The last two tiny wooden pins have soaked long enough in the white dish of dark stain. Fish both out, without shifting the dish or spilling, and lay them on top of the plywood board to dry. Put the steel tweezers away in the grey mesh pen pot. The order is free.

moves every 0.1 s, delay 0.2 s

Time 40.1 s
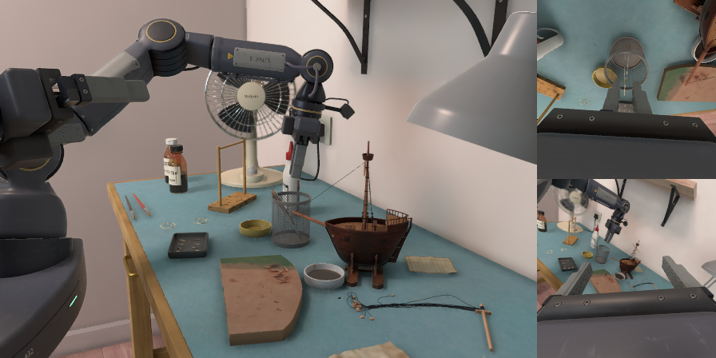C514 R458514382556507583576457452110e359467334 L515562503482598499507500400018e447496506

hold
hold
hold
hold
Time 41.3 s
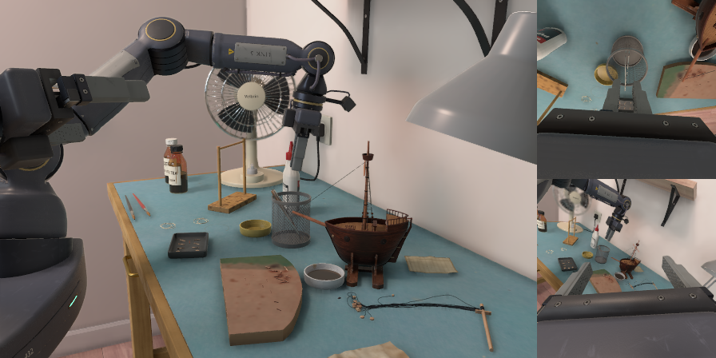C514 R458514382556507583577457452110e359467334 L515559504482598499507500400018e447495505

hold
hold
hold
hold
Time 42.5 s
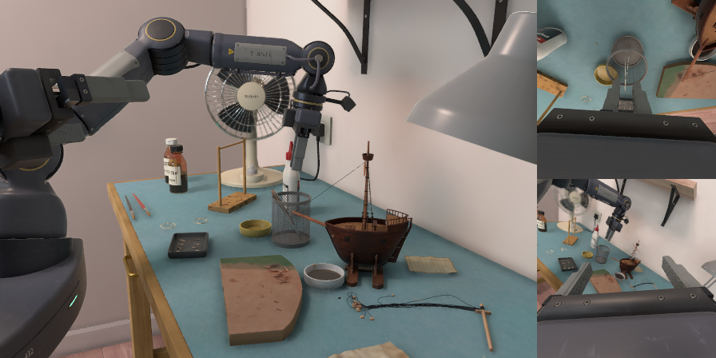C514 R458514382556507583577457452110e359467334 L515559504482598499507500400018e447495505

done
